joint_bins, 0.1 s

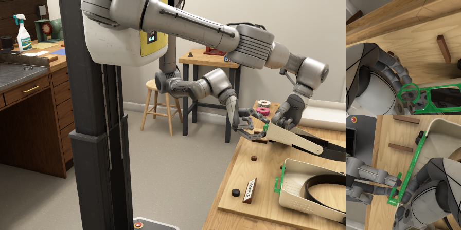R joints 78 -1 -89 57 95 -101 7, 511 42 972, -45 -81 -37, 3 40 -92, 0, tips 18 40 122, 19 64 124, 7 48 72, -11 45 64. L joints -8 16 -47 125 -13 -56 -107, 482 72 958, 99 -2 -16, 13 64 76, 28, tips 15 -27 134, 28 -72 135, 7 -69 135, -11 -47 60. Torso joints 881. Base. Camera 571 -1009 1466, -33 85 -40, 93 36 0

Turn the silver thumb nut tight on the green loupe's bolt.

128 128 128 128 128 128 128 0 128 128 128 128 128 128 128 128 128 128 128 128 133 127 122 126 115 113 121 31 128 128 128 128 128 128 128 128 128 128 128 128 128 128 128 128
